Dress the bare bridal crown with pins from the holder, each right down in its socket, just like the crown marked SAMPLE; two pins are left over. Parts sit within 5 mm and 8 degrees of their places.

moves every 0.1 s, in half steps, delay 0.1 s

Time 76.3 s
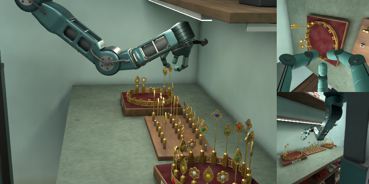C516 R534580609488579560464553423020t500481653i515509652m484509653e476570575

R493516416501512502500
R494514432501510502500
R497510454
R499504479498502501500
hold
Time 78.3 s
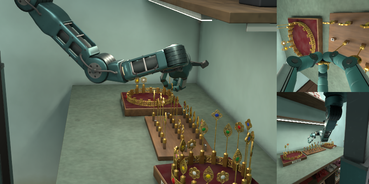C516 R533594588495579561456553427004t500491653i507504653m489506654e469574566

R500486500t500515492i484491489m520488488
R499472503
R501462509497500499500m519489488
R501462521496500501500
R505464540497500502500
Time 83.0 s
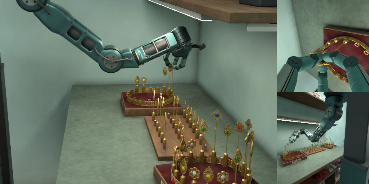C516 R539588649488578561456551426004t500492653i508504652m488507654e476572596

Rt500491500i507504500m494503499
Rt500491500i508505501m494503499
Rm496502499
Rt500497500i503502501
R500490500
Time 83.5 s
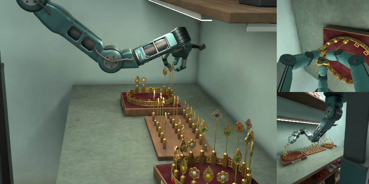C516 R539589649488578561456551426019t500482652i515509652m483510653e476572596

R500470500m501500500
R500454500
R498448501502502499500
R496454491503508498500
R492466469502514496500
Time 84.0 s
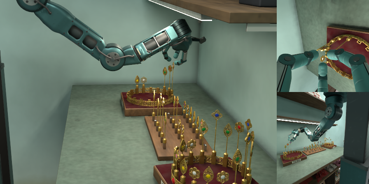C516 R539579649489578562455552427020t500481652i516509652m484509652e477570596

R485484441501520497500
R480500415500526500500
R477512398497530502500
R475516392489532505500
R475514392484532505500
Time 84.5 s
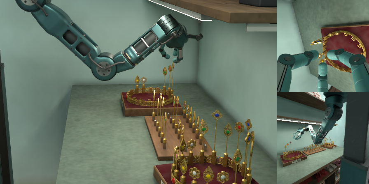C516 R536577632503578562442552437020t500481652i516509652m484509652e470579588

R477512395481532508500
R479510394478530510500
R479508392476528511500
R481506391473528510500
R482504392471526510500
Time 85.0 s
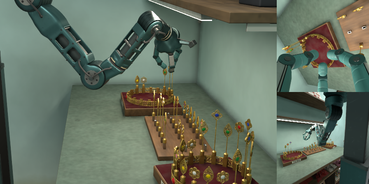C516 R529581599513590543421535450020t500482652i516509652m484509652e463583577

R483504394471526510500
R485504393471526510500
R485504393471524510500
R485504393471524510500
R487508392471524510500
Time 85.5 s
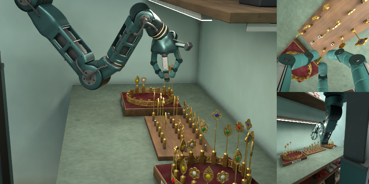C516 R525582569512598514408516464020t500482652i516509652m484509652e464580569

R488510393469524508500
R489510395469524508500
R489512399468524506500
R491514410470522505500
R493514431475518502500
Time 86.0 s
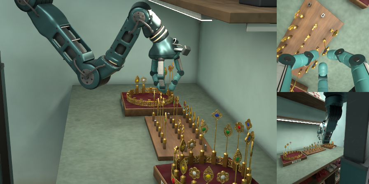C516 R521584542505599488402503482020t500481652i516509652m484509652e463579565

R495510456481512500500
R497506481
hold
R501500502
hold
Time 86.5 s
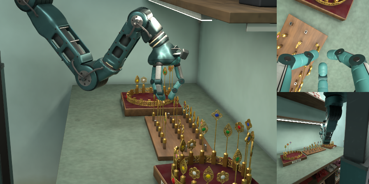C516 R520587531502597475400500491020t500481652i516509652m484509652e462580565

hold
R502526503498502501500
R502554506
R501566504
R501562502t500502500i498499500m502499500
R500552500t500505500i496498500m504498500
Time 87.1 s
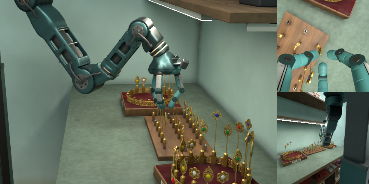C516 R520597532502597474400499492020t500482652i516509652m484509652e456585568

R500536500
R500518500t500505500i496498500m504498500
Rt500505500i496498500m504498500
Rt500505500i496498500m504498500
Rt500505500i496497500m504497500
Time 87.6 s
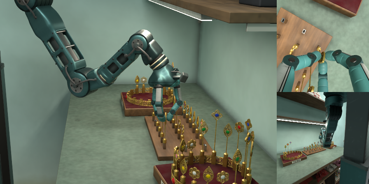C516 R520604532502596474400500492009t500488652i511507652m488507653e454587570

Rt500502498i497498498m503498498
Rt500507496i491495494m509495494
Rt500512493i486492490m514492490
R500498500t500514493i486492491m514492491
R498482501i488493493m511493493
R500462500i489493493
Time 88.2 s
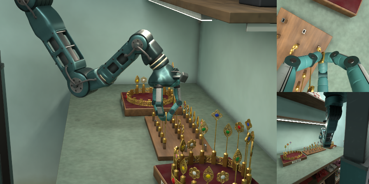C516 R520603532502597474400500492001t500489652i507504650m493504650e455587569

R503446501502494496500t500513493i489493493
R505436504505488492500i489493493m510493494
R509436518505482490500i487493492m512493492
R515440533504478488500
R517450556504476488500
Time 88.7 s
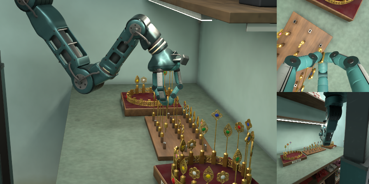C516 R522590534509597477401505484001t500489652i507504651m493504650e459583566

R514462577506474491500
R506474594504472495500
R498482604503470498500
R490490609503468498500
R487494609503466501500
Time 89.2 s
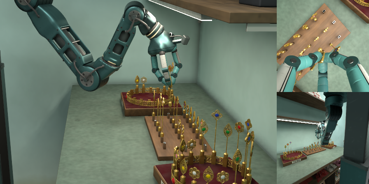C516 R525580555521596484409513460000t500489652i506504651m493504650e462582571

R487500609503466501500
R491502611502466499500
R492506613502466499500
R493506610500466500500
R493508610499464498500
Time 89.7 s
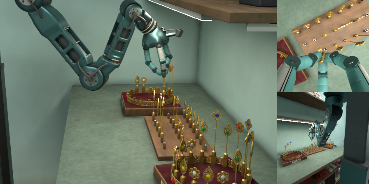C516 R522580585526596492426514434000t500489652i506504650m493504650e462585583

R494510611499464498500
R492512613497466499500
R491512611497466499500
R493512610497468499500
R493512610496468501500
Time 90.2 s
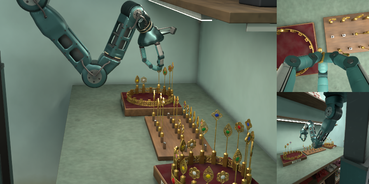C516 R520583619528596499454512412000t500489652i506504650m493504650e460586600

R493512610497470502500
R491514611497472502500
R491514611496474501500
R493514610497474499500
R493514603497478499500
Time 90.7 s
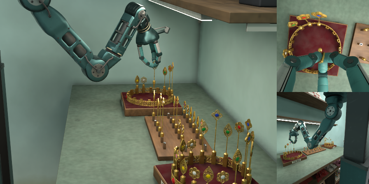C516 R518587646527596501477508403000t500489652i506504650m493504650e460584612

R494514593498482501500
R494510575498486501500
R496506555498490501500
R495504529500494500500
R498502508
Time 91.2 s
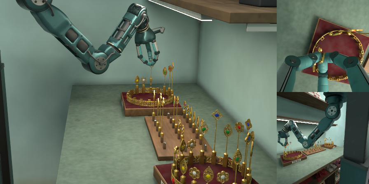C516 R516590669526597502492504400000t500489652i506504650m493504650e459580623

hold
hold
hold
hold
R501504502
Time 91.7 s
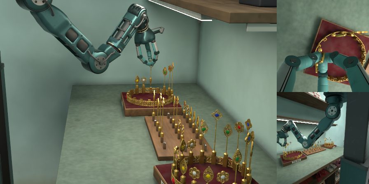C516 R516590670526597503493505400000t500489652i506504650m493504650e459580623

R504508502
R503510501501500497500
R500510500
R498512501
R500512500
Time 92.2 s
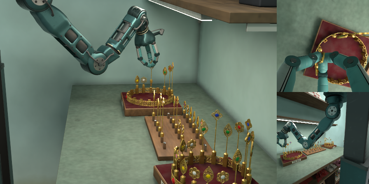C516 R516593670527596503493505400000t500489652i506504650m493504650e458581623

R500512500
R500510500
R500510500
R500512500
R500512500
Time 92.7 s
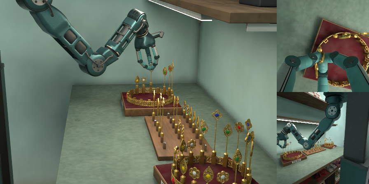C516 R516596670527596503493505400000t500489652i506504650m494504650e457582622

R500512500
R500512500
hold
hold
hold
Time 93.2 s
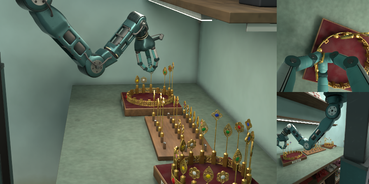C516 R516598670527596503493505400000t500489652i506504650m494504650e456583622

R502504499
hold
Rt500508496i492495495m507496496
Rt500501499i499499499m501499499
Rt500499500i501500500m499500500
Rt500499500i501501500m499501500
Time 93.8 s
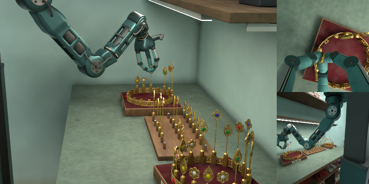C516 R516598670527596503493505400003t500488653i507504651m493504650e456583621

Rt500499500i502501500m498501500
R500500500t500498500i502501500m498501500
Rt500494500i506504501m493504501
Rt500494499i507504501m493504501
Rt500496499m494503501
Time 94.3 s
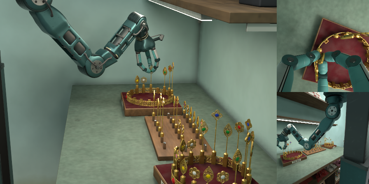C516 R516598670527596503493505400011t500483653i511506651m489506651e456583621

Rt500499500i504502501m497502501
R500494500
R500484500
R500480500
R500488500
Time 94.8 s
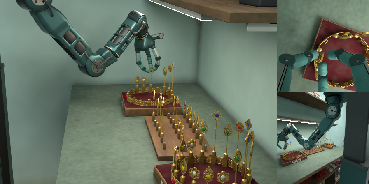C516 R516596670527596503493505400020t500481653i516509652m484509652e456583622

hold
hold
hold
hold
hold
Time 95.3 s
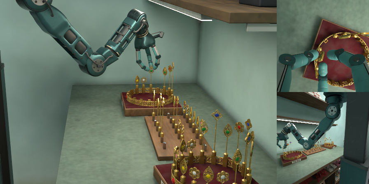C516 R516595670527596503493505400020t500481653i516509652m484509652e457582622

hold
R500484500
R500468500
R500460500498496497500
R498462497496492491500
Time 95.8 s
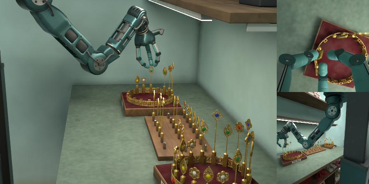C516 R516591670527596503494505400020t500481653i516509652m484509652e458581623

R498466489494486483500
R497470481492482477500
R498476471488478474500
R499482462486478471500
R500486457486478471500
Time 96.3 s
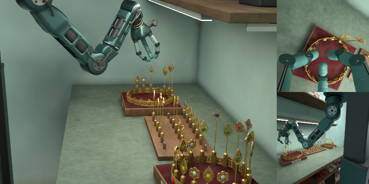C516 R516582664548588501512495401020t500481653i516509652m484509652e457582622

R500488452486478471500
R500492450484478472500
R501496447484480472500
R502500444484480472500
R502502441481480472500
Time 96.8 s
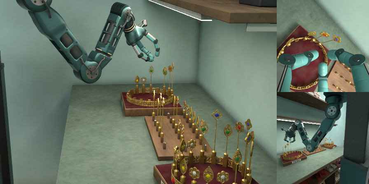C516 R517580652567574502526479406020t500481653i516509652m484509652e452587616

R503504438480482473500
R503504438480482473500
R503504438478482474500
R503506438475484476500
R503506438473484477500
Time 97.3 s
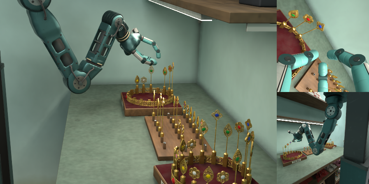C516 R518581633585553503534451420020t500481653i516509652m484509652e441596604

R503506438471484478500
R506504439470486479500
R506504439470486479500
R507504441469486482500
R507502441466488484500
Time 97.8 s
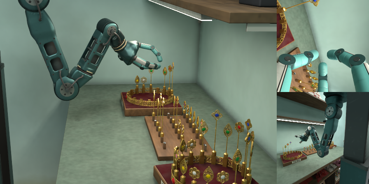C516 R519581618592538504532428439020t500481653i516509652m484509652e434599597

R508502442464490485500
R506502443465490487500
R507500445465490490500
R510500446463492491500
R511500447462492494500
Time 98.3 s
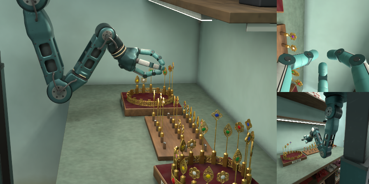C516 R522581603596528503527409469020t500481653i516509652m484509652e430600593

R510498450461492495500
R510496450462494496500
R512496449461494499500
R513496451462494501500
R514496452461494502500
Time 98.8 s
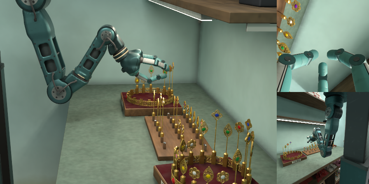C516 R525581589597525500525403506020t500481653i516509652m484509652e431600591

R514496455462494504500
R514496455463494505500
R515494457463494510500
R517496456463494512500
R517498456464494514500
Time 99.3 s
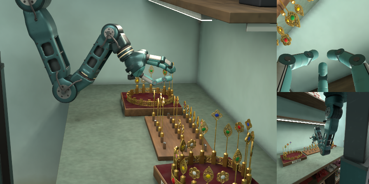C516 R529580575595531497530415543020t500481653i516509652m484509652e438598589

R515500457465492516500
R516500459467492519500
R516504459468492521500
R513508458470492524500
R513512458474492526500
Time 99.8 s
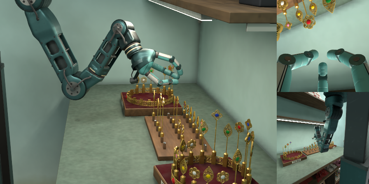C516 R533581565589545493538436567020t500481653i516509652m484509652e445595587

R514516460475492528500
R513518461479492530500
R511520462480492532500
R509522463483490533500
R508524464485490536500
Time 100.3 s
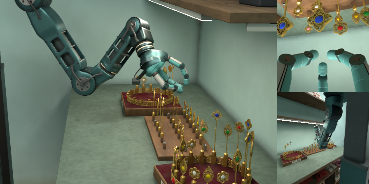C516 R535586554574566488545463581020t500481653i516509652m484509652e455590583

R507524467488492536500
R506526470490494535500
R505528471491494537500
R504526473494494538500
R504526476496494538500
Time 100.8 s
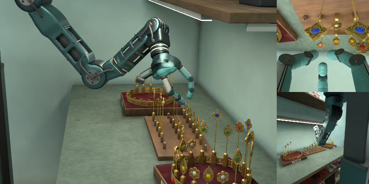C516 R536594545548586486548488587020t500481653i516509652m484509652e464582580

R501524480496494538500
R501522483498494537500
R500520486498496537500
R500516488500498536500
R499512491501498531500
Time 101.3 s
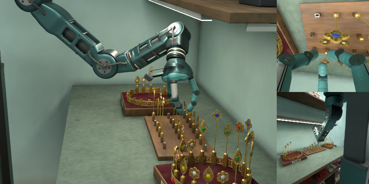C516 R536601540513598486544507590020t500481653i516509652m484509652e476570577

R498510494501498523500
R499506498500500514500
hold
hold
hold
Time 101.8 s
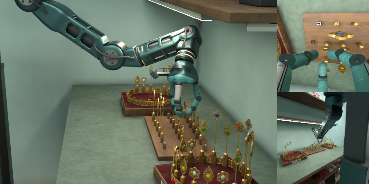C516 R535602539501599486543512590020t500481653i516509652m484509652e480565576

R500518500
R500536500
R500544500
R501544502t500503500i498499501m501499501
R499540503t500506500i496498501m503498501
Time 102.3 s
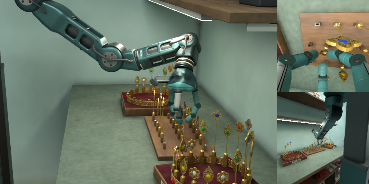C516 R535609539501599486543512590020t500481653i516509652m484509652e479566577

R500532500i496498500
R500518500t500506500i494497500m505497500
Rt500505500i494497500m505497500
Rt500505500i495497500m505497500
Rt500506499i494497499m505497499
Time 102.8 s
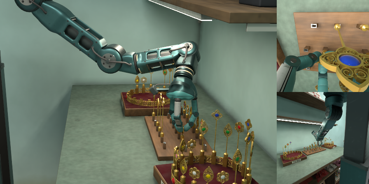C516 R535615539501599486543512590006t500489653i510506653m489506653e478568577

Rt500503498i496497497m505497497
Rt500507496i490494494m511494493
Rt500510493i485492489m517490488
R500496500t500512493i484491489m518489487
R500482500i485492490m518489488
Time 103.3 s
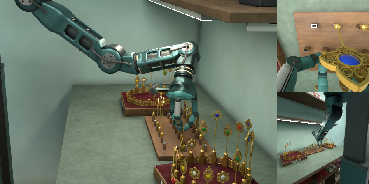C516 R535615539501599486543512590000t500493651i506504652m491505652e478568577

R500466500499498498500i485491490m517490489
R498450508496490501500
R496442519492482505500
R496438531487474509500
R492440539485468510500
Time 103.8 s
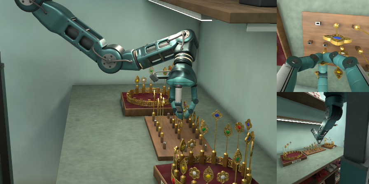C516 R535603542501598482534517593000t500493651i506504652m491505652e478568579

R487444549485466510500
R481450558485466510500
R474462567488464510500
R472474574491462508500
R470488582494462506500
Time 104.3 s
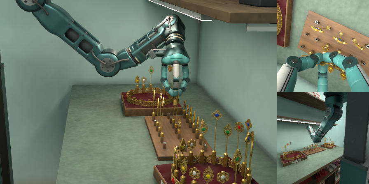C516 R530590556501595469500531595000t500493651i506504652m491505652e474574590

R471500591499462506500
R478508598505462504500
R485512601508462502500
R486514602511462502500
R486518602511464502500
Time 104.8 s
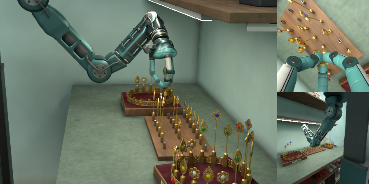C516 R524591582509596473466529589000t500493651i506504652m491505652e464583602

R484520599513464501500
R481520596516464502500
R478520586516464502500
R473522580516464502500
R472524571516464502500
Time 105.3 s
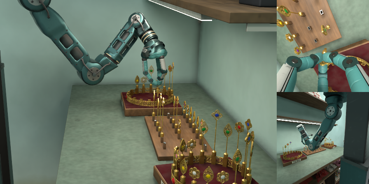C516 R519596608514598489437518575000t500493651i506504652m491505652e456587609

R473522561516466502500
R477518549513470501500
R482512535510476501500
R489506519507486500500
hold
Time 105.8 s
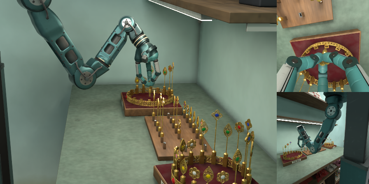C516 R513601622514599503418510557000t500493651i506504652m491505652e448592610

hold
hold
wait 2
R502504499498500501500
R504510499
R504512499497500499500
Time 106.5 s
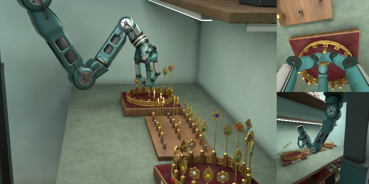C516 R512602622514599504418509556000t500493651i506504652m491505652e447592609

R502512499
R500512500
R498512501
R499510498
R499510498
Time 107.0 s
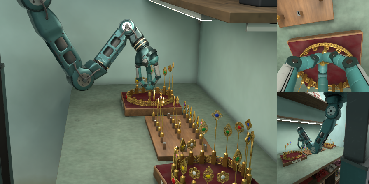C516 R513605622514599503418510556000t500493651i506504652m491505652e446593609

R500512500
R500512500
R500510500
R500512500
R500510500
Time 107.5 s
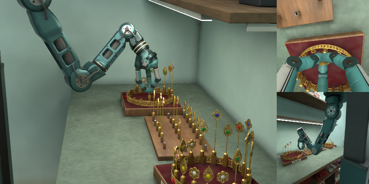C516 R513608622514599503418510556000t500493651i506504651m491505652e444594608

R500506500
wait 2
Ri486492491m516491490
Rt500504497i493496495m510494494
Rt500494500i504502499m499500498
Rt500489501i510506501m494504500
